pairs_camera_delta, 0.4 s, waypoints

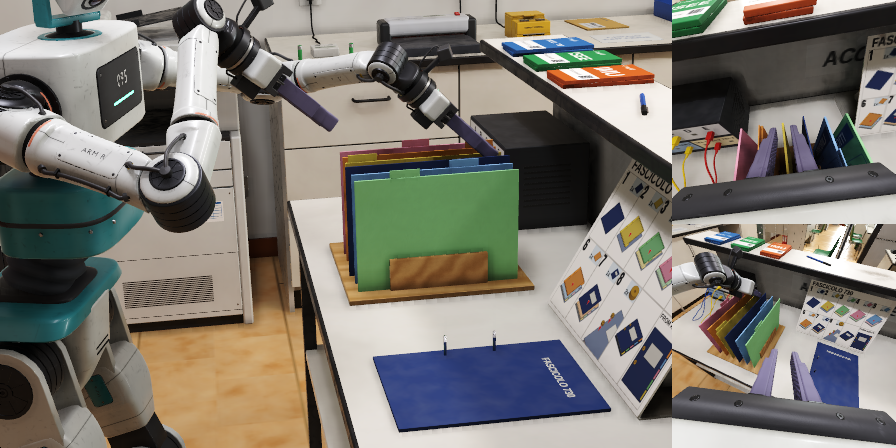R -19 -166 1742, 70 50 51, 40 32 -86, 24. L 285 -138 2083, 74 60 30, 12 32 -94, 24. Base. Camera 786, -4 -94 -33

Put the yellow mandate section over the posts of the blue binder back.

R: position x=+0 y=+0 z=+0 | L: position x=+13 y=+18 z=+9 rotation rx=+0.0 ry=+0.1 rz=-0.2 | base forward=+0 left=+0 turn_left=+0.0
